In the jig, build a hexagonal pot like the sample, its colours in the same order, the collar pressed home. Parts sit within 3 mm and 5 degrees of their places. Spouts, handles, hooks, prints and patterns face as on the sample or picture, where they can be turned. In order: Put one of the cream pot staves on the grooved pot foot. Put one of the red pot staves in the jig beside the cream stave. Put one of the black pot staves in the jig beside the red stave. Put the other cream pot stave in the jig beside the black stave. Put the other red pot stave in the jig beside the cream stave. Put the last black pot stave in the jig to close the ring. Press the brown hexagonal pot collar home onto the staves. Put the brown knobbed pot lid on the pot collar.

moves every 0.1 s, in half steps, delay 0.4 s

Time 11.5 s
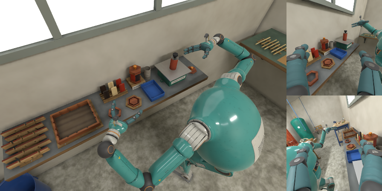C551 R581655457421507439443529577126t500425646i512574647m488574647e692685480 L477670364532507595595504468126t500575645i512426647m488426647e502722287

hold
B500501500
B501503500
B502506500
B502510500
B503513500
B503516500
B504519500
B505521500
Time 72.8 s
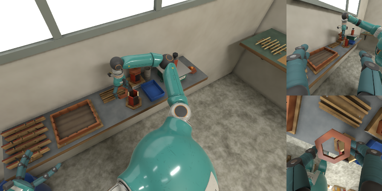C551 R471695415500600500549500587077t500451645i512544647m488545646e541651435 L393670299533507594594504467126t500575645i512426647m488426647e418722222

R511520504
R504514501
hold
R500502500
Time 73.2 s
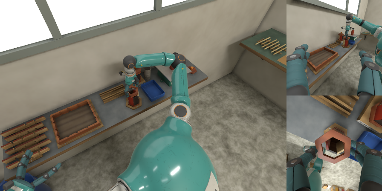C551 R481698418500600500549500587077t500451645i512544647m488545646e553653435 L393670299533507594594504467126t500575645i512426647m488426647e418722222

hold
hold
hold
hold
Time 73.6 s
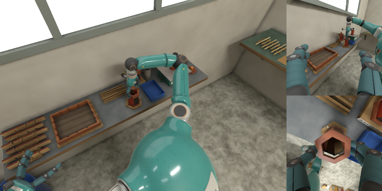C551 R482701418500600500548500588077t500451645i512544647m488545646e554654435 L393670299533507594594504467126t500575645i512426647m488426647e418722222

R500502500502502501500
R500504502
R500504502
R499506502
R498508500
R500510500
R500510500
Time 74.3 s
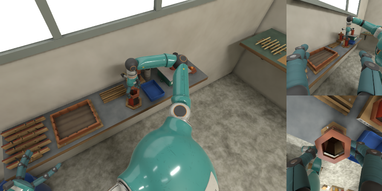C551 R482702418500600501549499587077t500451645i512544647m488545646e554654435 L393670299533507594594504467126t500575645i512426647m488426647e418722222

R500510500
R500508500
R500506500
R500506500
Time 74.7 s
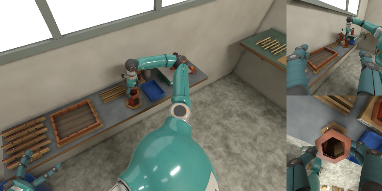C551 R482703418500600501549499587077t500451645i512544647m488545646e554654435 L393670299533507594594504467126t500575645i512426647m488426647e418722222

R500506500
R500508500
R500510500
R500512500
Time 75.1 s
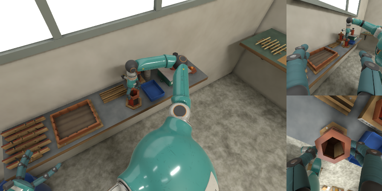C551 R482705418500600501549499587077t500451645i512545647m488545646e554655436 L393670299533507594594504467126t500575645i512426647m488426647e418722222

R500514500
R500516500
R500518500
R500500500500500500500
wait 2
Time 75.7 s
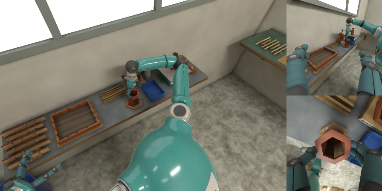C551 R482706418499600501549499587077t500451645i512545647m488545646e555655436 L393670299533507594594504467126t500575645i512426647m488426647e418722222

R500502500
hold
hold
R500500500t500542491i500467494m500467494
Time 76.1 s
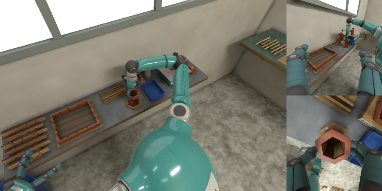C551 R482705418499600501549499587077t500451645i512545647m488545646e555655436 L393670299533507594594504467126t500575645i512426647m488426647e418722222

Rt500518499i500486499m500486499
R500498500t500499500i500501500m500501500
R500496498t500498500i500502500m500502500
R500488498500500498500t500497500i500503500m500503500
R500480498t500497500i500503500m500503500
R500478498498500499500t500493500i500508500m500509500
R500480498t500496500m500507500
R500488500t500498500
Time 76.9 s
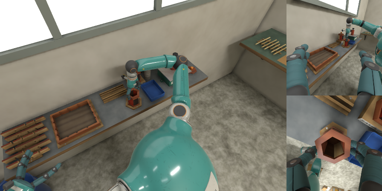C551 R482705418500600501549499587082t500448645i512547647m488547646e554655436 L393670299533507594594504467126t500575645i512426647m488426647e418722222

R500496500
hold
hold
R500496500t500508500i500496500m500496500
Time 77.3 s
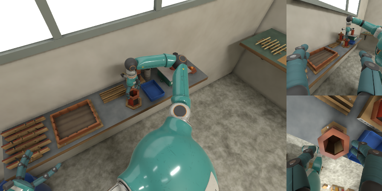C551 R482700418500600500549500587094t500443645i512554647m488554647e553654435 L393670299533507594594504467126t500575645i512426647m488426647e418722222

R502492501t500516500i500489500m500488500
R514488505t500514500i500489500m500488500
R528484514500502500500t500508500i500489500m500488500
R552484527500506502500i500488500m500488500
R574490536503508503500t500501500i500488500m500488500
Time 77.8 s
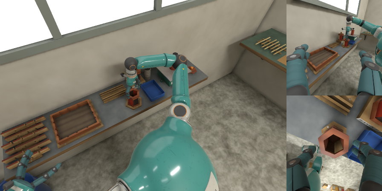C551 R482700418501600500549500587089t500447645i512553647m488553646e553654435 L393670299533507594594504467126t500575645i512426647m488426647e418722222

R591496544503512503500t500504500i500489500m500490500
R598496549503516505500t500510500i500495500m500495500
R602498550503518505500t500501500i500499500m500499500
R602498550505520505500t500511498i500491498m500491498
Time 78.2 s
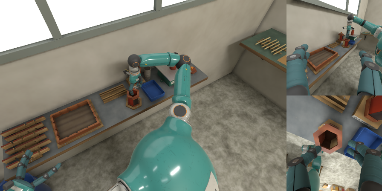C551 R490697422499600500551500586064t500458645i512539647m488538647e566653433 L393670299533507594594503467126t500575645i512426647m488426647e418722222

R602498550505520505500t500503500i500498500m500498500e590502436
R602498550505518505500t500504500
R600498550505518505500t500507499i500495499m500496499
R603498552505520503500t500501500i500501500m500502500
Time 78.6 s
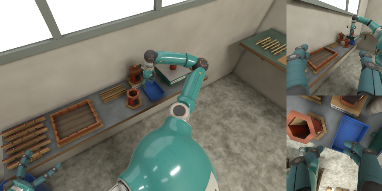C551 R512696433495600503562500579052t500463645i512532647m488532647e590652421 L393670299533507594594504467126t500575645i512426647m488426647e418722222

R600498550505520503500e550510441
R600498550507518504500t500498501m500503501e541514447
R601498552507518504500e534510451
R601498552507520503500e525506459
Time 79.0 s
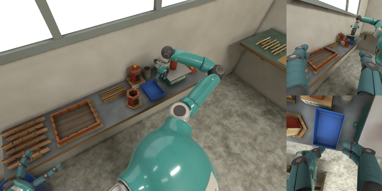C551 R537695446492599508574501568039t500471644i512527646m488527646e606653406 L393670299533507594594504467126t500575645i512426647m488426647e418722222

R599500553507520503500e519506469
R598500557507520503500e513506478
R596502560507518503500e507504488
R593502564507518503500e501504498
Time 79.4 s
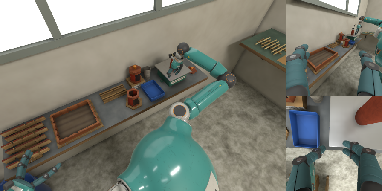C551 R557695456490599513582501558044t500469645i512530646m488530646e614655395 L393670299533507594594504467126t500575645i512426647m488426647e418722222

R586504570509520502500e495502512
R579508574509520502500e489502523
R574510579509520502500e482502537
R570516580506518501500e475502543
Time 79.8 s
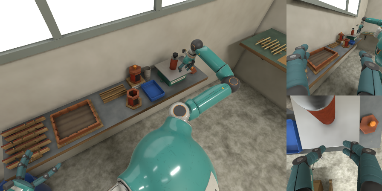C551 R578695469489598519589501545044t500469645i512530646m488530647e616656393 L393670299533507594594504467126t500575645i512426647m488426647e418722222

R556532571508518500500e478506538
R541548560508520500500
R523562544508518500500
R507568529508514500500
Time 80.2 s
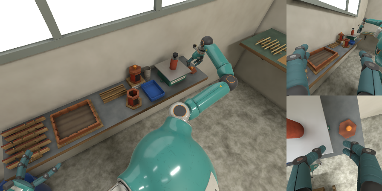C551 R596697486491596526595501532044t500469645i512530646m488530647e612657400 L393670299533507594594504467126t500575645i512426647m488426647e418722222

R500554516506510501500
R497532507502506501500
R499516502
hold
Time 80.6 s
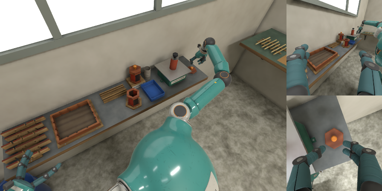C551 R604709497494595532598500519044t500469645i512530646m488530647e609659404 L393670299533507594594503467126t500575645i512426647m488426647e418722222

hold
hold
R494506501t500505500i500495500m500495500
R491516504
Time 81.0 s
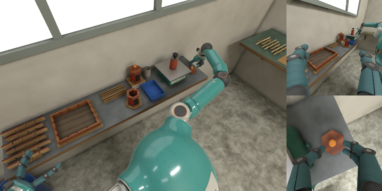C551 R604715499495594534599500515044t500469645i512530646m488530647e609660405 L393670299533507594594504467126t500575645i512426647m488426647e418722222

R490528509502502500500m500495500e498510509
R491534512t500504500i500495500m500495500e495512514
R495530512t500504500i500495500m500495500e493508512
R498520509500500498500t500504500m500495500
R500510502t500504500i500495500m500495500
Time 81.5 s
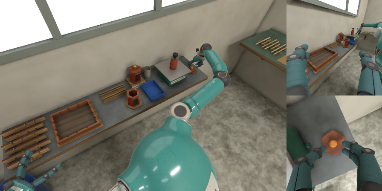C551 R602718500495594534599500514035t500473645i512526646m488526647e609661406 L393670299533507594594504467126t500575645i512426647m488426647e418722222

R500502500t500504500i500495500m500495500
Rt500504500m500495500
Rt500504500i500495500m500495500
Rt500504500i500495500m500495500
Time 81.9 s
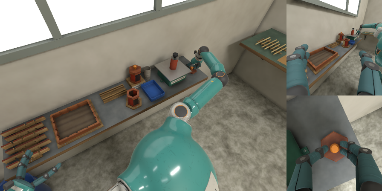C551 R602723502496594534599499514027t500477645i512521646m488521647e608662408 L393670299533507594594504467126t500575645i512426647m488426647e418722222

Rt500499500m500500499
Rt500504499i500498499m500496499
R500498500t500513495i500492497m500490496
R500490500t500521491i500486494m500484494
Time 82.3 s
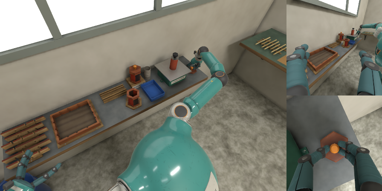C551 R602723502496594534599499514018t500481645i512516647m488517647e608662407 L393670299533507594594504467126t500575645i512426647m488426647e418722222

R500476500t500517493i500489495m500487495
R500450500i500488495m500486495
R500428498
R500410498i500489496e496486501
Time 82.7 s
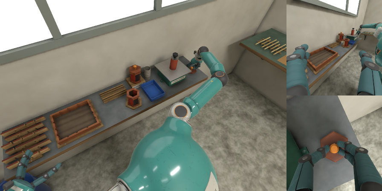C551 R602723502496594534599499514016t500482645i512514646m488515646e608661407 L393670299533507594594504467126t500575645i512426647m488426647e418722222

R497402497t500517493i500488496e494488501
R488412484500502500500t500519492i500486495m500484494
R478432466500504500500t500521490i500484493m500482492
R464456445500504500500t500522490i500483493m500481492
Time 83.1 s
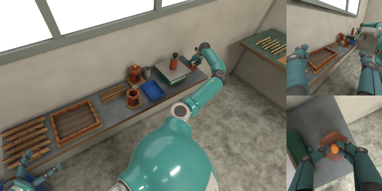C551 R602710502496594534599499514014t500483645i512514646m488515646e607659407 L393670299533507594594504467126t500575645i512426647m488426647e418722222

R454480429500504500500
R447496416e538506442
R445502414499502502500e532510445
R457504438499502502500e520504462
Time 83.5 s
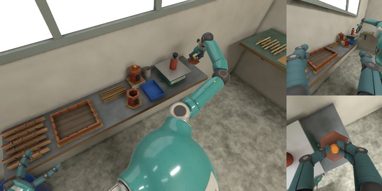C551 R598693496496594535599499512014t500483645i512514646m488515646e610655403 L393670299533507594594503467126t500575645i512426647m488426647e418722222

R471504466498502500500e509506486
R478504478t500519491i500485494m500483493e506520499
R481504480t500515494i500489496m500487495e506540507
R481502480e504560516
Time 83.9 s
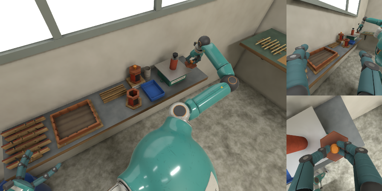C551 R587691479497594535599499510014t500483645i512514646m488515646e616656391 L393670299533507594594503467126t500575645i512426647m488426647e418722222

R481502480499502502500e498578525
R481502480e486588536
R460500470e486564528
R431500452500502500500e494508510
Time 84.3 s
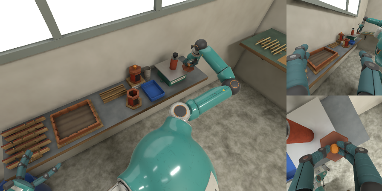C551 R582692474498594535600499509014t500483645i512514646m488515646e618664392 L393670299533507594594504467126t500575645i512426647m488426647e418722222

R413498443500504498500t500516493i500488495m500486495e505462495
R406500442500504500500t500518492i500487494m500485494e500438498
R403502447t500520491i500485493m500483493e489446513
R402502449498502500500t500522489i500483492m500481492e475462535
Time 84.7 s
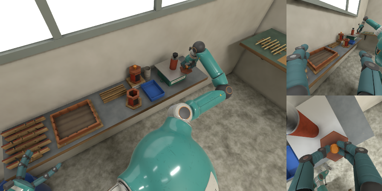C551 R572692466497594535600500508014t500483645i512514646m488515646e616676397 L393670299533507594594504467126t500575645i512426647m488426647e418722222

R400500452498504500500i500484493e463470552
R399500454e455474560
R399500454499504502500t500515494i500488496m500486495
R401500454i500489496m500487495
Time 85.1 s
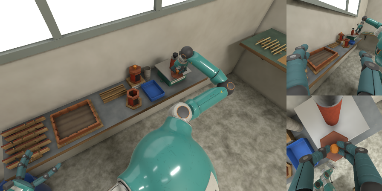C551 R552692454499594535600499505014t500483645i512514646m488515646e613665400 L393670299533507594594503467126t500575645i512426647m488426647e418722222

R401500454498504500500
R401502454
R399500454500502502500
R401500455500504502500
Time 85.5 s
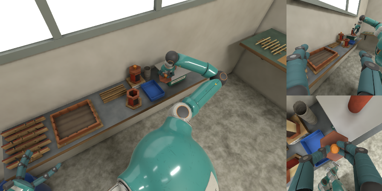C551 R532693444500594535600499503014t500483645i512514646m488515647e601658414 L393670299533507594594504467126t500575645i512426647m488426647e418722222

R408500458
R419500463498502500500e408474528
R440500471500502500500
R463500482500502502500
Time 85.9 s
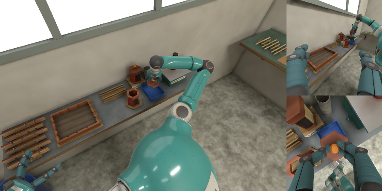C551 R510693434500594535600499501014t500483645i512514646m488515647e580651427 L393670299533507594594504467126t500575645i512426647m488426647e418722222

R481500490
R493500497
hold
hold
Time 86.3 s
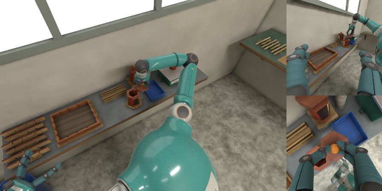C551 R495693427502594535600499498014t500483645i512514646m488515647e563647432 L393670299533507594594503467126t500575645i512426647m488426647e418722222

R500498500
R495498497
R490500492500500498500
R480500486498498499500
R471500480496498499500
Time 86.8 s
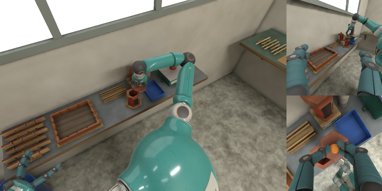C551 R493693426501594534600500498014t500483645i512514646m488515647e562647432 L393670299533507594594504467126t500575645i512426647m488426647e418722222

R463502474495498497500
R461504472495496497500
R466504477495496497500
R476504485495498497500
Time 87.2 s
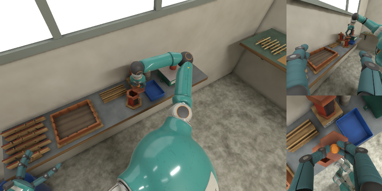C551 R489693423501594533600499499014t500483645i512514646m488515647e557646432 L393670299533507594594504467126t500575645i512426647m488426647e418722222

R488504491496498499500
R495504497
R500506500
R500508500
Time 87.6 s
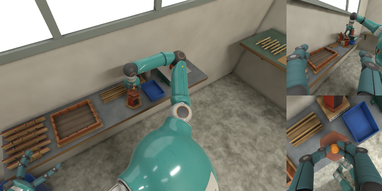C551 R482694418503595530600496501014t500483645i512514646m488515647e547645433 L393670299533507594594503467126t500575645i512426647m488426647e418722222

R500510500e500496498
R500510500
R500508500500500500500
R500508500
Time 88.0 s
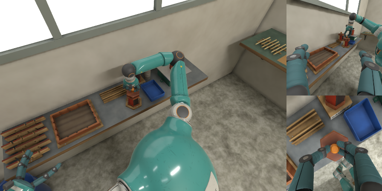C551 R481695418503596528600496502014t500483645i512514646m488515647e547645433 L393670299533507594594504467126t500575645i512426647m488426647e418722222

R500506500
hold
hold
R500500500t500508497i500494498m500493498
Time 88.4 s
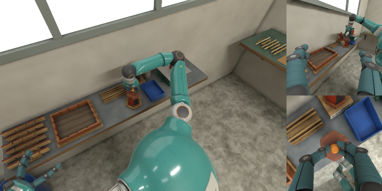C551 R481697418503596529600496502014t500483645i512514646m488515647e547645433 L393670299533507594594503467126t500575645i512426647m488426647e418722222

Rt500501500i500499500m500499500
R500498500t500499500i500502500m500502500
Rt500497500i500503500m500503500
R500494500t500497500i500504500m500504500
R499484496t500492500i500509500m500509500
R500466492t500484500i500517500m500516500
R500450490t500483500i500519500m500518500
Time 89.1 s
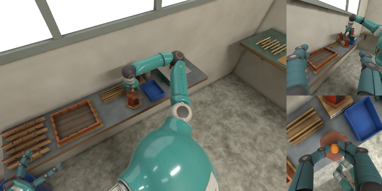C551 R481697418503596528600496502019t500481645i512516647m488517647e547645433 L393670299533507594594503467126t500575645i512426647m488426647e418722222

R500438490
R498432490
R498434492
R499444494e493476487
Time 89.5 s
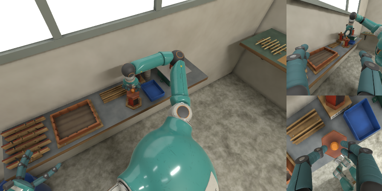C551 R481690416503596529600496502046t500467646i512530647m488531647e546643432 L393670299533507594594504467126t500575645i512426647m488426647e418722222

R499460496t500499500
R500476498
R500490498
hold
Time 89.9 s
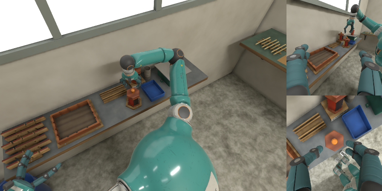C551 R481675414503596529600496502059t500462645i512538647m488538647e544638430 L393670299533507594594503467126t500575645i512426647m488426647e418722222

R500500500
hold
hold
hold
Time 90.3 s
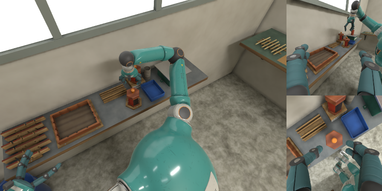C551 R481673414503596529600496502060t500461645i512538647m488538647e544637429 L393670299533507594594504467126t500575645i512426647m488426647e418722222

hold
hold
hold
hold
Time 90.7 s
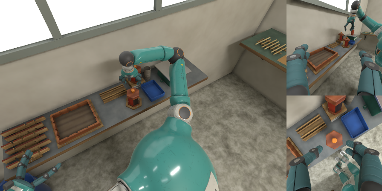C551 R481673414503596529600496502060t500461645i512538647m488538647e544637429 L393670299533507594594504467126t500575645i512426647m488426647e418722222

hold
hold
hold
hold
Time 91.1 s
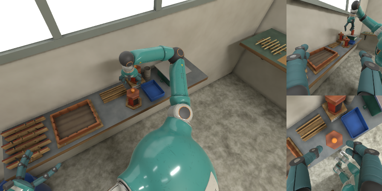C551 R481673414503596529600496502060t500461645i512538647m488538647e544637429 L393670299533507594594504467126t500575645i512426647m488426647e418722222

done
